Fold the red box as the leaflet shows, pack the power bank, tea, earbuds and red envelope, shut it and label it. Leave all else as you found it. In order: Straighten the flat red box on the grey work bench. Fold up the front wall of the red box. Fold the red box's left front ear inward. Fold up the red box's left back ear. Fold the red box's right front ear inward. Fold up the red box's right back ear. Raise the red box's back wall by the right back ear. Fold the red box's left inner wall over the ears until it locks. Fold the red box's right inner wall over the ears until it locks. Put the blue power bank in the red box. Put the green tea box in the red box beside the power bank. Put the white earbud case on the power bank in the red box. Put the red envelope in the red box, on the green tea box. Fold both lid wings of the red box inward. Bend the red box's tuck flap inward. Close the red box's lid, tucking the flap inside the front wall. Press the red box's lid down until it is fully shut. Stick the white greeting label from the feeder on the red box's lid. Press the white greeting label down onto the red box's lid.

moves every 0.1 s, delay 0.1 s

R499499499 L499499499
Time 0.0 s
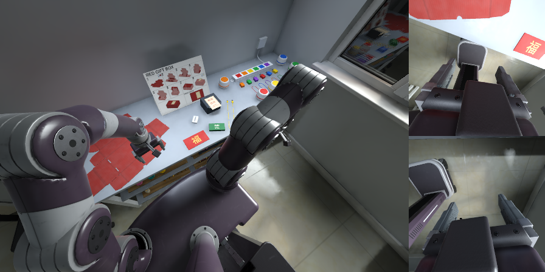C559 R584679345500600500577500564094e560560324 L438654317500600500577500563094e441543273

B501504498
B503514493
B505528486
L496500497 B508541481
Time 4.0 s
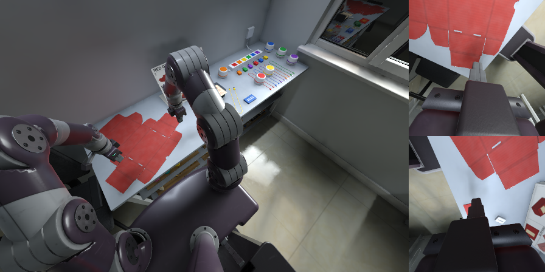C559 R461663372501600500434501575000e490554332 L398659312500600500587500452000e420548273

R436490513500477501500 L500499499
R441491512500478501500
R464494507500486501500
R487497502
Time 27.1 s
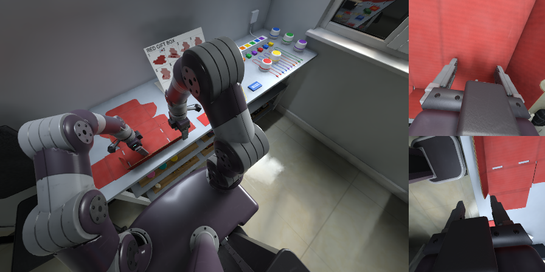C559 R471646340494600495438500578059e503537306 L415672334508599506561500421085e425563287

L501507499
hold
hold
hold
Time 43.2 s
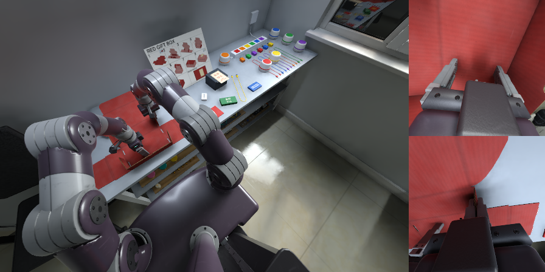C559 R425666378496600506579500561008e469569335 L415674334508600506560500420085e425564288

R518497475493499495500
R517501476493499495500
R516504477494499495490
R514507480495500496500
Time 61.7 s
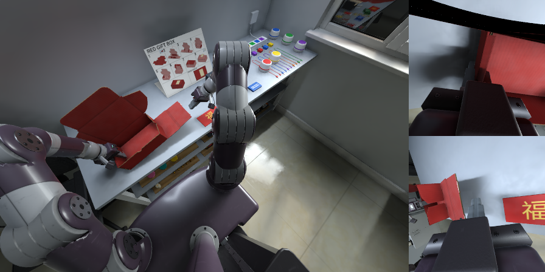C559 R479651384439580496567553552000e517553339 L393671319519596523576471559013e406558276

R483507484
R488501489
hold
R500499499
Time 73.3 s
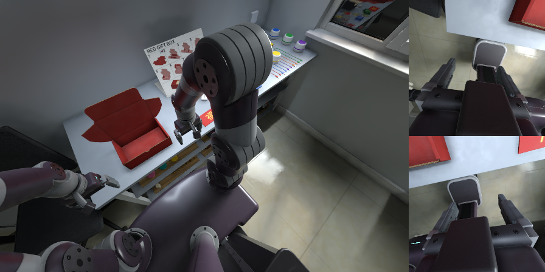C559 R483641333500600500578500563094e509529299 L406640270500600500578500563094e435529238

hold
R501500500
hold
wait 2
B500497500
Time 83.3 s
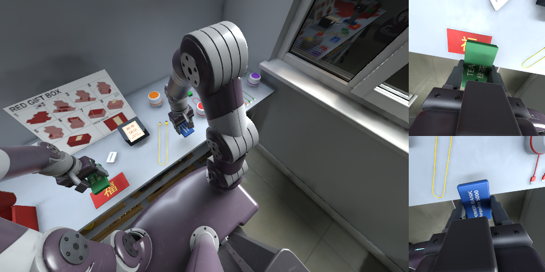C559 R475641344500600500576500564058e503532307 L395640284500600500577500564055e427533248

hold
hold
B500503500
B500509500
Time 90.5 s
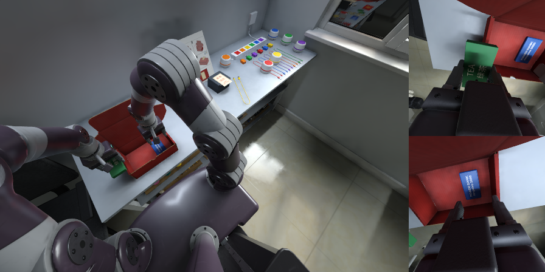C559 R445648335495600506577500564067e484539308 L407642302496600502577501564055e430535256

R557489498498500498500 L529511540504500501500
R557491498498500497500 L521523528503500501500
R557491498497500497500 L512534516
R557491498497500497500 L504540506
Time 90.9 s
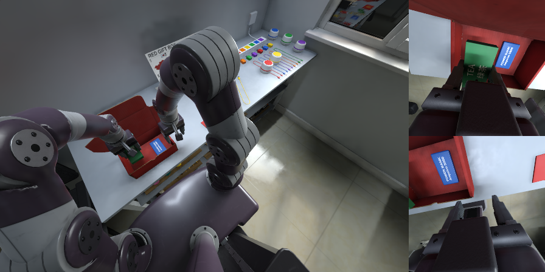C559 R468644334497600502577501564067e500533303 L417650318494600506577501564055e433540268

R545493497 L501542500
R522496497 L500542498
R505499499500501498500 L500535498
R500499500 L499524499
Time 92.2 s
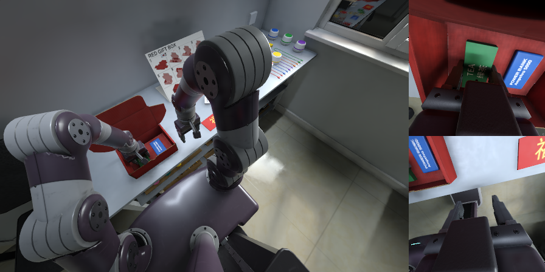C559 R483641334500600500578500563067e509530298 L418674319495600506577500564065e430555284

hold
L500488499
L500468499
R501499499 L500452498
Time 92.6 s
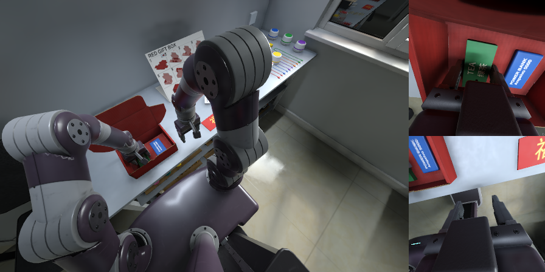C559 R483641334500600500578500563067e509530298 L418672319495600507577500564064e430554282

L500445496
L497452486499500499500
L492466469498500499500
L488479455497500498500
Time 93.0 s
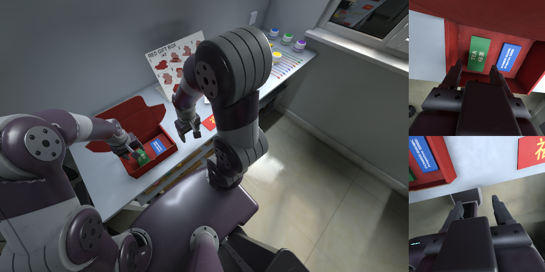C559 R483641334500600500578500563067e509530298 L417651316495600507577500564064e433541269

L485486446497500498500
L485490441497500498500
L485491440497500499500
L485491441497500499500
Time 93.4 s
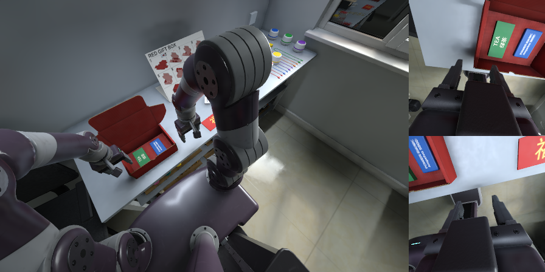C559 R483641334500600500578500563067e509530299 L411644295498600504577499564064e432534252

L485491441496500498500
L489493453
L495496477
L499499494
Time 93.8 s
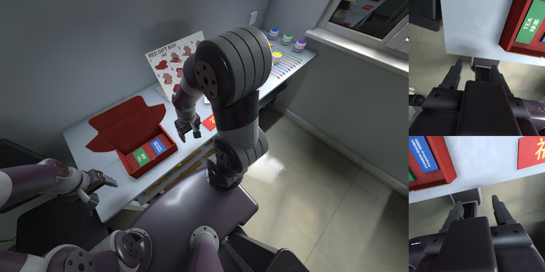C559 R483641334500600500578500563067e509530299 L405641272500600502577499564064e435530239

hold
hold
B500498500
B500492500
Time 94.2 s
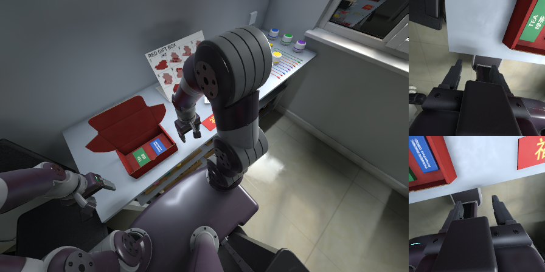C559 R483641334500600500578500563067e509530299 L405640270500600500577500564064e435530238

B499483501
B499473502
B499465502
B499457502
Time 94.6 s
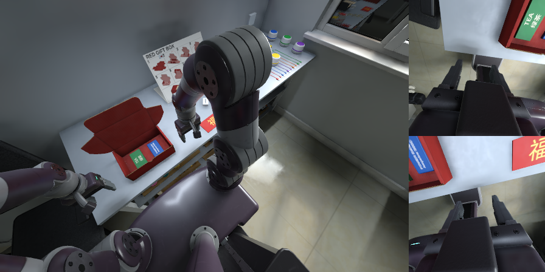C559 R483641335500600500578499563067e511530300 L406641271500600500577499564064e436530239

B498450502
B498444503
B498440503
B498436503
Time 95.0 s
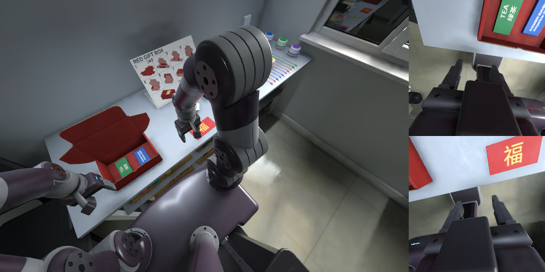C559 R483641334500600500578500563067e510530299 L405641271500600500577500564064e436530238

B498433503
B498431504
B498431504
B498432504
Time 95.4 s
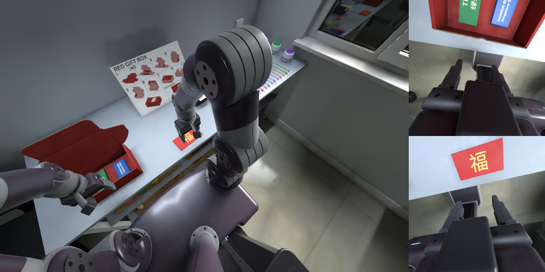C559 R483641334500600500578500563067e509530299 L405640270500600500577500564064e435530238

B498434503
B498438503
B498442503
B498449503
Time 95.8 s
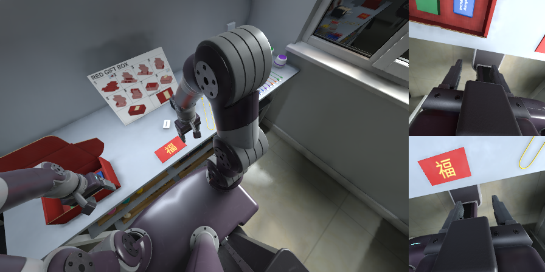C559 R483641334500600500578500563067e509530298 L405640270500600500577500564064e435530238

B498455502
B499462502
B499470502
B500479501
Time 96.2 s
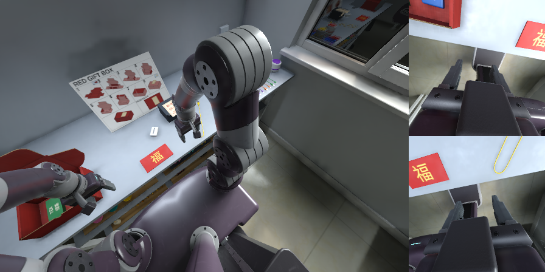C559 R482641334500600500578500563067e509530298 L405640270500600500577500564064e435530238

B500488500
hold
hold
hold
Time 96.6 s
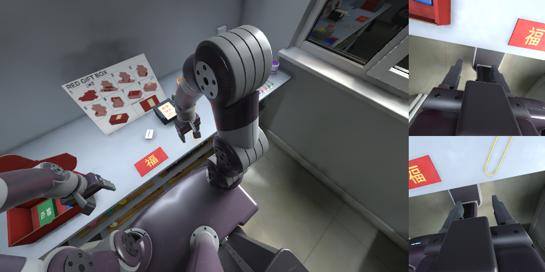C559 R482641334500600500578500563067e509530298 L405640270500600500577500564064e435530237

hold
hold
hold
hold
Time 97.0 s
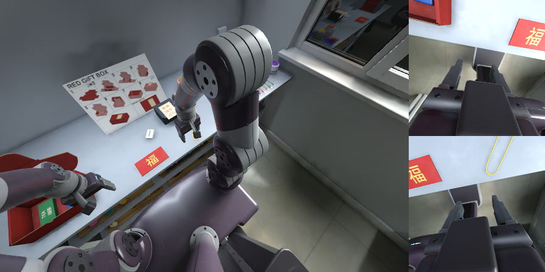C559 R483641334500600500578500563067e509530299 L405640270500600500577500564064e435530238

hold
R476504508500508500497
R452509516500515500497
R443511519500518500500
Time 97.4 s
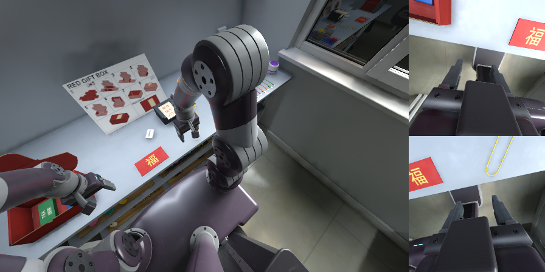C559 R479642336500600500581500559065e506531302 L405640271500600500577500564064e435530238

R443511519500519501500
R443510519500519501500
R443510519500518501500
R443510519500518501500
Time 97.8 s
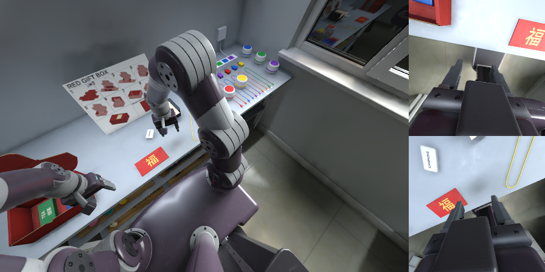C559 R454647344501600500594499535064e490538313 L405641270500600500577500564064e436530238

R443510519501518502500
R443511519501518502500
R447510517500517501500
R467506510500511501500
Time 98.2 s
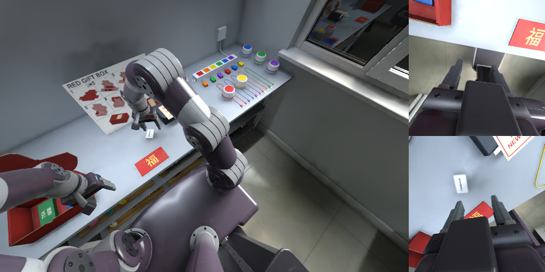C559 R430652352501600500600499508064e473551320 L405641270500600500577500564064e436530238

R489502503
hold
hold
R500514500501500501496
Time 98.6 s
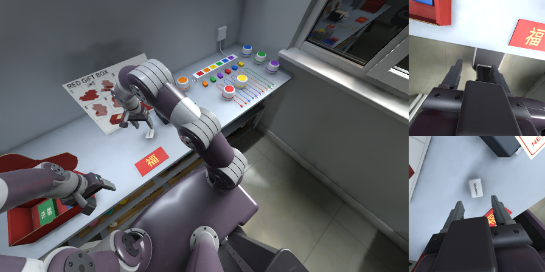C559 R421654354501600500600499499064e468556322 L405641270500600500577500564064e436530237

R499528500
R500532500500500500495
R501530500
R501527499
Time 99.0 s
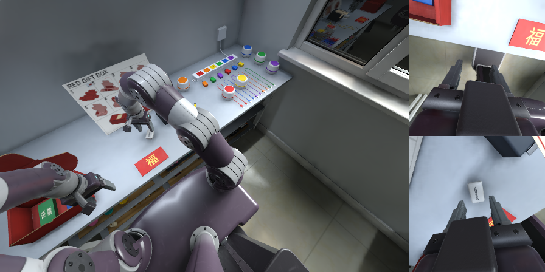C559 R421663354500600500600500499055e465561324 L405641270500600500577500564064e436530238

R501523499
R501518499
R501514500
R501507500
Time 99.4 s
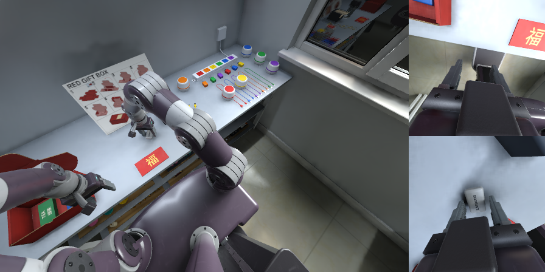C559 R421674354500600500600500499055e462568326 L405641270500600500577500564064e436530238

hold
hold
R500499499500500500496
hold
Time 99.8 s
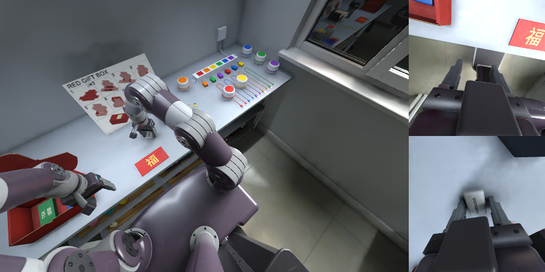C559 R421676354500600500600500499055e462569327 L405641270500600500577500564064e436530238

R501499500500500500496
R501499500500500500496
R501499500500500500496
R501499499500500500496
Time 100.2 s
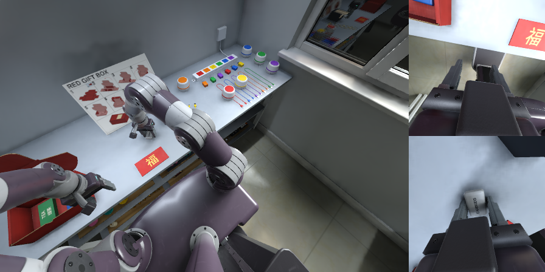C559 R421676354500600500600500499046e462569327 L405641270500600500577500564064e436530238

R501499499500500500496
R501499500500500501496
hold
R501500500500500500496
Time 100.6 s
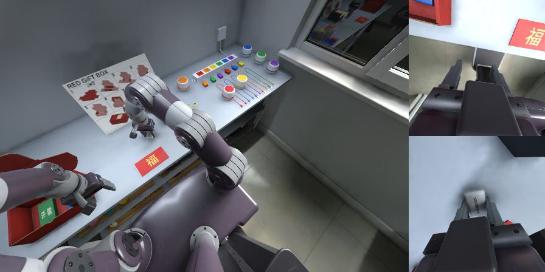C559 R421676355500600500600500499040e462569327 L405641270500600500577500564064e436530238

hold
R500500499500500500496
R500499499500500500505
hold
hold
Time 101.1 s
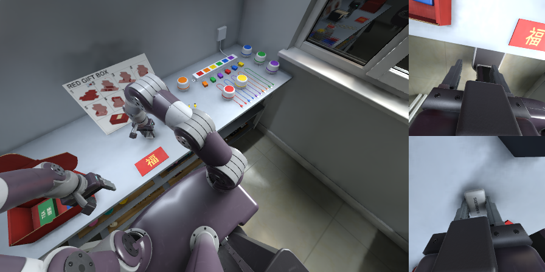C559 R421676354500600500600500499039e462569327 L405641270500600500577500564064e436530238

R501484500
R502468499
R507457498500496500500
R515454497500491500500
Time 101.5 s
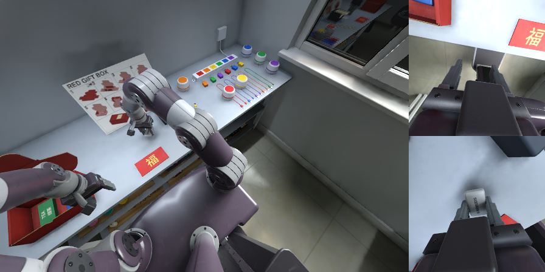C559 R421667354500600500600500499039e464565325 L405641270500600500577500564064e436530237

R532463495500486500500
R548474493500482499500
R556480492500480499500
R558481491500479499500
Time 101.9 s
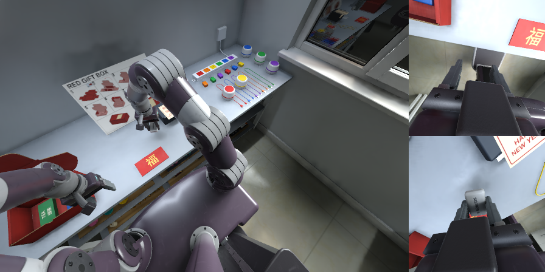C559 R436653352499600501598501522039e475550321 L405641270500600500577500564064e436530238

R558481491500479499500
R558481491499479498500
R558481491499479498500
R554483491500481498500
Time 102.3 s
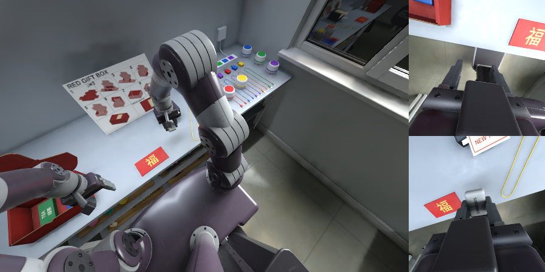C559 R461645349499600500586501551039e492538314 L405641270500600500577500564064e435530238

R534490494500488498500
R512496498
hold
R500500500500500500500
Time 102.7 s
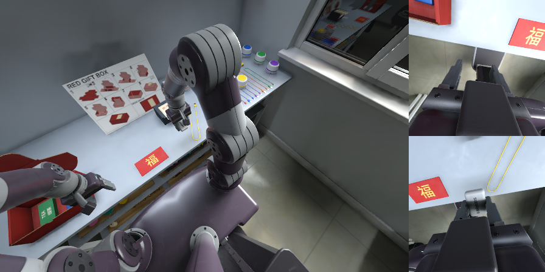C559 R472641347500600500577500563039e501534309 L405640270500600500577500564064e435530238

hold
hold
L510504517500517500530
L519509534500534500500
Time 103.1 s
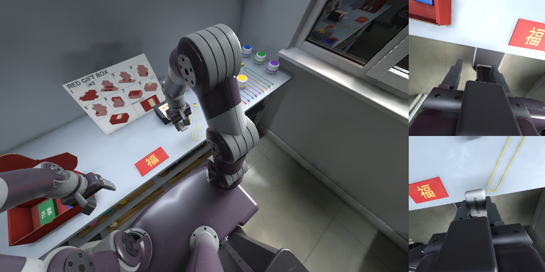C559 R472641347500600500577500563039e502534309 L405641271500600500579500561064e435530238

L523511541500541500500
L523511542501542500500
L523511541501541499500
L524511541501541499500
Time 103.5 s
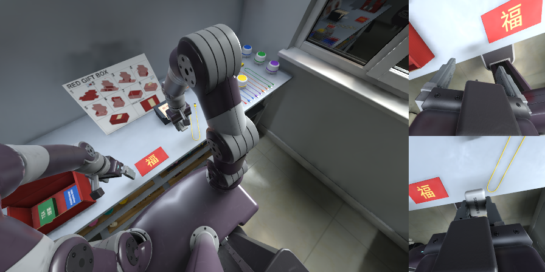C559 R472641347500600500577500563039e502534309 L415646289500600499600501505094e434533249

L524511541501541500500
L523511541501541500500
L523511541501542499500
L522510538501538499500
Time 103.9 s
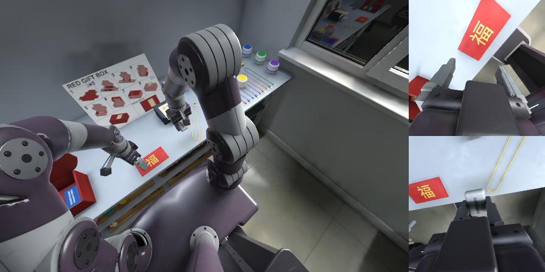C559 R472641347500600500577500563039e502534309 L424651307499600499585500447094e435538264

L514506523501524499500
hold
L501499500
L500499499501500500500
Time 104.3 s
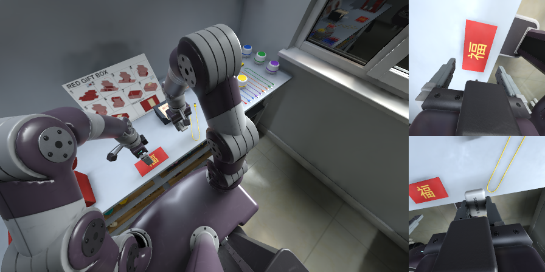C559 R472641347500600500577500563039e502534308 L429653315500600499566499425094e437543271

hold
L500502500
L501514500
L501526501
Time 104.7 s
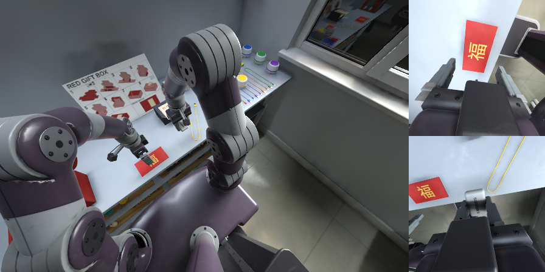C559 R472641347500600500577500563039e502534309 L429654316500600500566500425094e437543272

L501531501
L501530501
L501527500
L501523499
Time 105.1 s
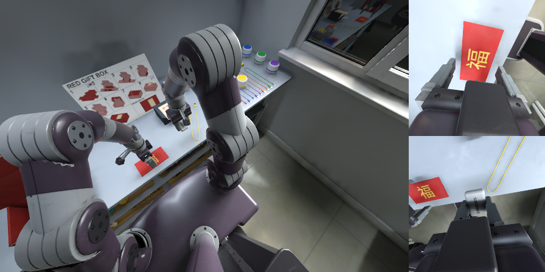C559 R472641347500600500577500563039e502534309 L429668316500600499566499425094e436550280

L501518499
L500514499
L500508498
L500501499
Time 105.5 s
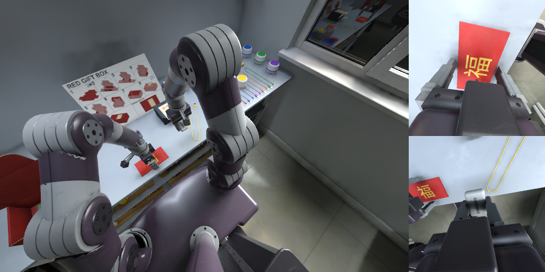C559 R472641347500600500577500563039e502534309 L430675316500600500566500425093e435556285

hold
L500499499500500500496
hold
L501499499500500500496
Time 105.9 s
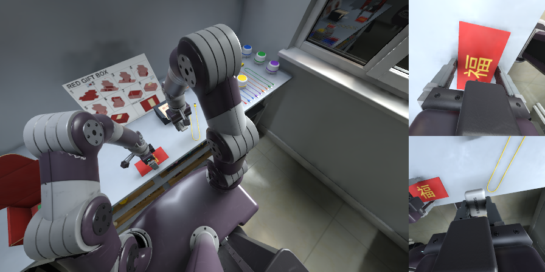C559 R472641347500600500577500563039e502534309 L430676316500600500566500425090e435556285

hold
L500499499500500500496
hold
L500500500500500500496
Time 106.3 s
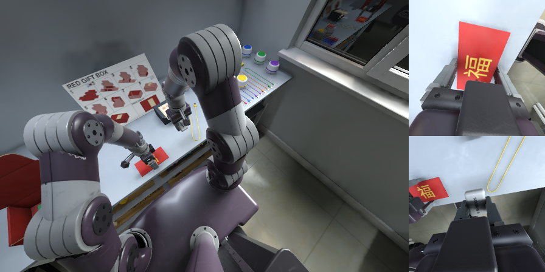C559 R472641347500600500577500563039e502534309 L430676316500600500566500425084e435556285

hold
L500500499500500500496
L500500499500500500505
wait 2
L500484499
L499468499500498500500
L497458496500492500500
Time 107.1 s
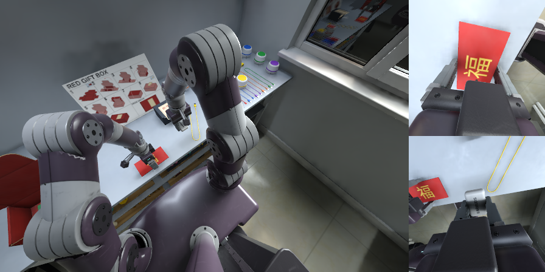C559 R472641347500600500577500563039e502534309 L430673316500600500566500425084e436555283

L492456492500484500500
L482465485500474500500
L472477479499467499500
L467483475499464500500
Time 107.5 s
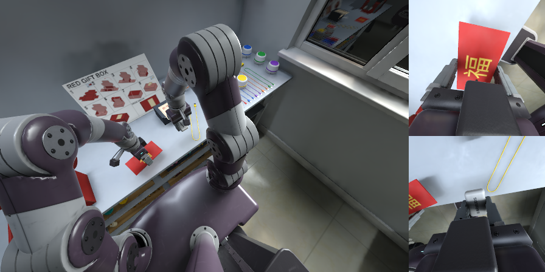C559 R472641347500600500577500563039e501534309 L425656313500600501582501442084e435544272

L465484474499463500500
L465484473500463501500
L466484473499463501500
L467485473499463500500
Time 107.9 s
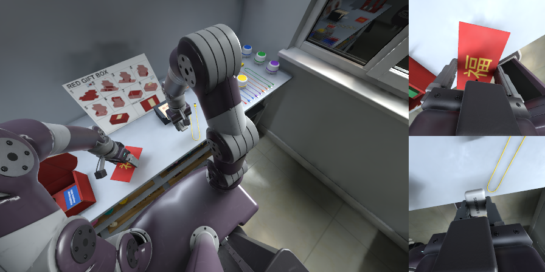C559 R472641347500600500577500563039e502534309 L411649302501600501600499493084e429538261

L466485474499462500500
L465484474499463501500
L468485475499466501500
L480491484499479501500
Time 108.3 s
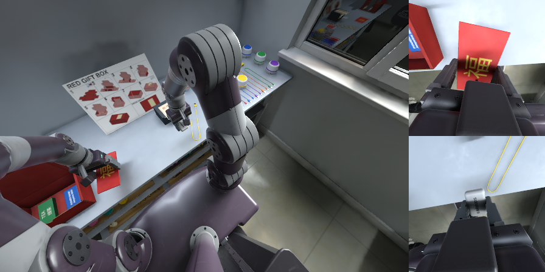C559 R472641347500600500577500563039e502534309 L396643292501600501588499547084e425535253

L493496494499492501500
hold
hold
hold
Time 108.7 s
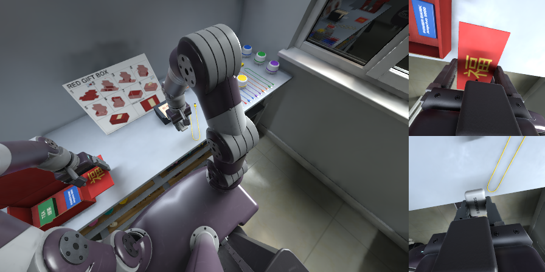C559 R472641347500600500577500563039e502534309 L391640288500600500578500563084e425535251

R501496499e499495501 L501496498e499496501
R501490499e499489501 L501491499e499490501
R501484499e499484500 L500485499e499484501
R500479499e500480500 L500479499e499480500
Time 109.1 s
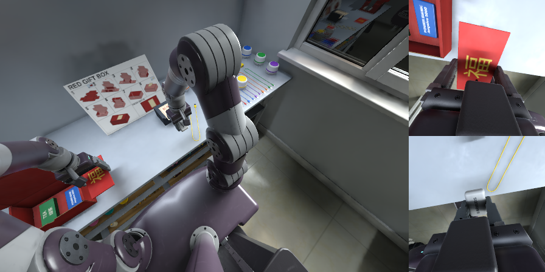C559 R473642347500600500577500563039e502534309 L391641288500600500578500563084e424535251

R500474499e500476499 L501474499e500476499
R501470499e502474497 L501470499e502474498
R501473499e502476498 L501473499e501476498
R500477499e500478500 L501476499e500478500
